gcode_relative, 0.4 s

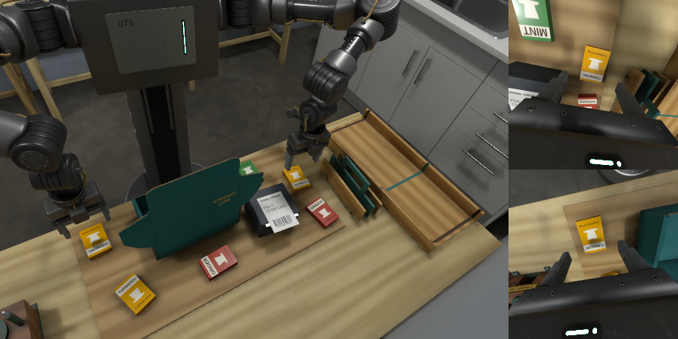R 461 -267 109, 0 0 -100, -21 98 0, 85. L 442 339 108, 0 0 -100, -4 100 0, 86. Base. Camera 971 -103 871, -55 30 -78, 37 92 9

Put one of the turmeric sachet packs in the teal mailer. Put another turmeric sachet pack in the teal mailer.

T1 G91 G1 X0.0 Y-0.2 Z-35.3 A0.0 B0.0 C0.0 S79.0
T2 G91 G1 X-1.1 Y0.8 Z-34.3 A-0.1 B-0.2 C0.0 S80.0
